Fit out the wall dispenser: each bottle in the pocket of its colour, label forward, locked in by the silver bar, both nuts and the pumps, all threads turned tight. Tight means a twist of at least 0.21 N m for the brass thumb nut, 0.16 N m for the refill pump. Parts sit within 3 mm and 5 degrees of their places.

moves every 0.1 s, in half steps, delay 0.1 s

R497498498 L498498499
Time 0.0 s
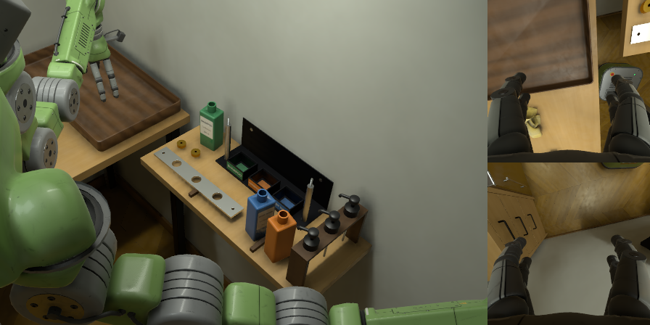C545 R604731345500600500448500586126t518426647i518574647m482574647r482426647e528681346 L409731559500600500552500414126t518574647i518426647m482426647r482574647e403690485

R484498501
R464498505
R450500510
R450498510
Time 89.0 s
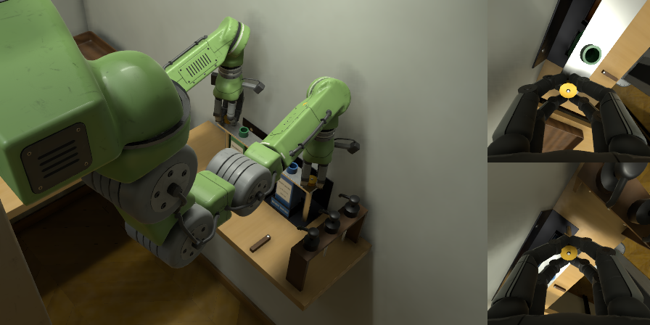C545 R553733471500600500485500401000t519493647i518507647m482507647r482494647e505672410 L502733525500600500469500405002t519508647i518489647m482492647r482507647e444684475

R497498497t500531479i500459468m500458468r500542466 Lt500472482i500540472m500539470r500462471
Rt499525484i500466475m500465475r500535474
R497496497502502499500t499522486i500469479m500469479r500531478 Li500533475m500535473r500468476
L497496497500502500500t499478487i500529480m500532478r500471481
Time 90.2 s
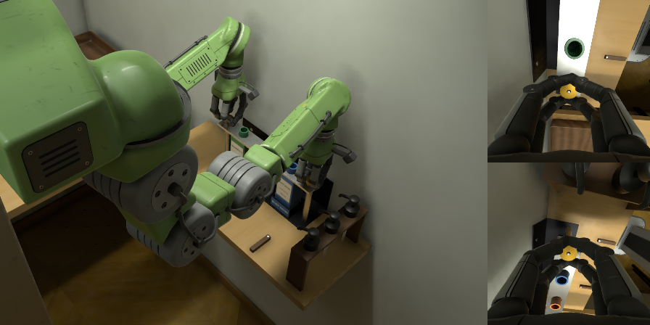C545 R553733471500600500436500423000t520497646i518504645m482504645r482498646e505674410 L502733525500600500426500433000t520504645i518498643m482496645r482502643e444684475

R497498497500618500500t498529480i500461469m500461470r500539468 L497496497500610500500
R500498497500618500500t498532477i500458465m500459466r500542463 L497496497500610500500
R499498496500620500500 L497496497502612499500
R499496496500620500500i500459465 L496496498502612499500
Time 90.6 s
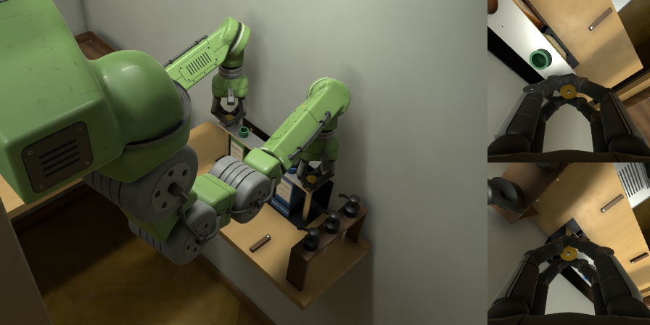C545 R553733471500600500400500500000t520497646i518503645m482504645r482498645e505677410 L502733525500600500400500508000t519504645i518498643m482496645r482502643e444683475

R499498496500618500500 L496496498501610502500
R499498496500618500500 L497496497501610502500r500463470
R497498497500618500500 L497496497500612500500
R497498497500618500500 L496496498500612500500t499471479
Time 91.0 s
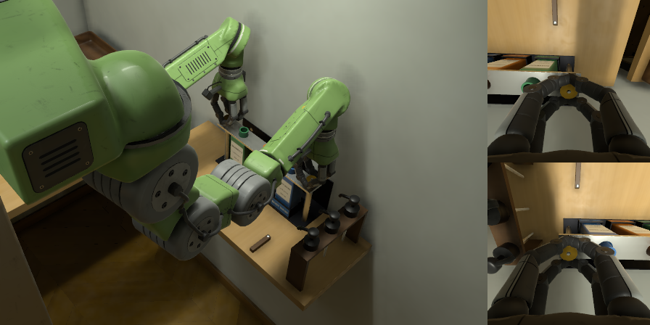C545 R553733471500600500436500577000t520497646i518503645m482504645r482498645e505680410 L502733525500600500439500579000t519504645i518498643m482496645r482502643e444681474

R497496497500620500500 L496496498502610499500m500540467
R496496495500620500500 L496496498502610499500
R496498495502618499500 L496496498501610502500
R497498497502618499500 L497496497501610502500
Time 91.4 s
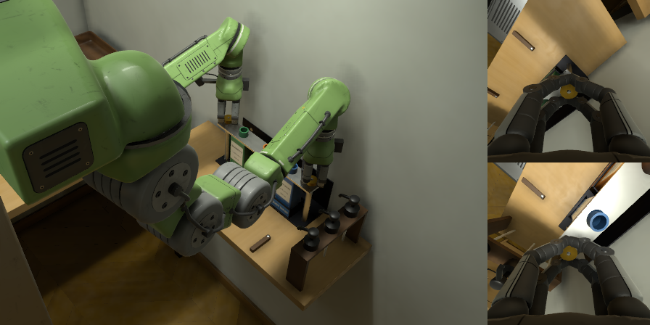C545 R553733471500600500519500598000t520497646i518504645m482504645r482498646e505681410 L502733525500600500516500599000t519504645i518498643m482496645r482502643e443679474

R497496497500618500500 L497496497500612500500
R497496497500618500500 L497496500500612500500
R497498497500592500500 L497496500500610500500
R497496497500546500500 L497496497502610499500
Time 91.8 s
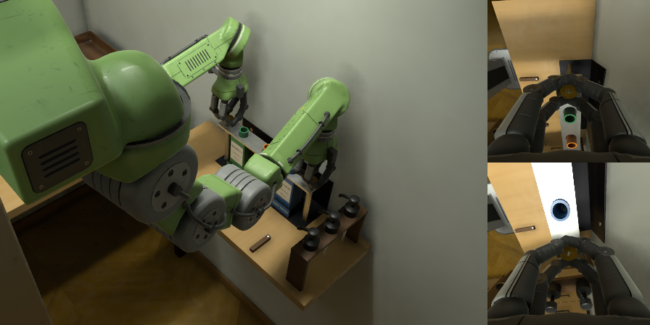C545 R553733471500600500587500550000t520497646i518504645m482504645r482498645e506683411 L502733525500600500583500555000t519504645i518498643m482496645r482502643e444677474

Rt498529479i500460468m500461469r500540467 L497496497502586499500
Rt498524484i500466476m500467477r500534475 L499496498500542500500
Rt499522486i500469479m500469479r500532477 L499496498500512500500t499473481i500536472m500538470r500465473
Lt499478487i500529481m500531479r500472481
